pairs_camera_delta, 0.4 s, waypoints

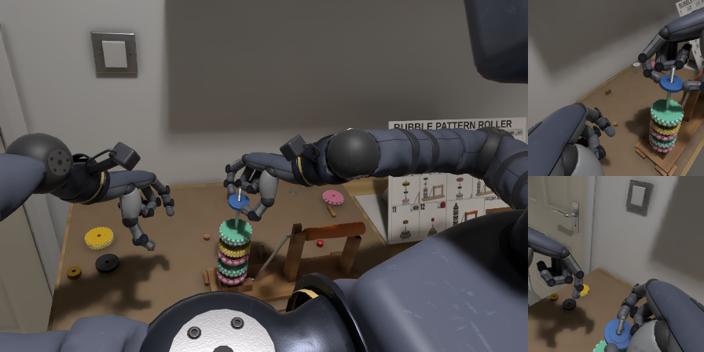R -49 49 668, -56 76 33, -54 -64 55, 18, tips 18 23 107, 17 69 108, 6 45 63, -10 42 56, -22 41 51. L -169 82 644, 34 81 47, -18 55 -81, 44, tips 15 -6 121, 15 -87 122, 6 -43 74, -10 -40 66, -21 -39 59. Base. Camera 670, 11 -81 -58

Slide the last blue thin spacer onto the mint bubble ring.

R: position x=-6 y=+40 z=+30 rotation rx=-6.0 ry=+1.9 rz=-3.8 grip=-15 thumb thumb_x=-1 thumb_y=+6 thumb_z=-3 index index_x=+1 index_y=-9 index_z=-3 middle middle_x=+0 middle_y=+0 middle_z=+0 ring ring_x=+0 ring_y=+0 ring_z=+0 little little_x=+0 little_y=+1 little_z=+0 | L: position x=+0 y=+0 z=+0 grip=+1 thumb thumb_x=+0 thumb_y=+0 thumb_z=+0 index index_x=+0 index_y=+1 index_z=+0 middle middle_x=+0 middle_y=+0 middle_z=+0 ring ring_x=+0 ring_y=+0 ring_z=+0 little little_x=+0 little_y=+0 little_z=+0 | base forward=+0 left=+0 turn_left=+0.0
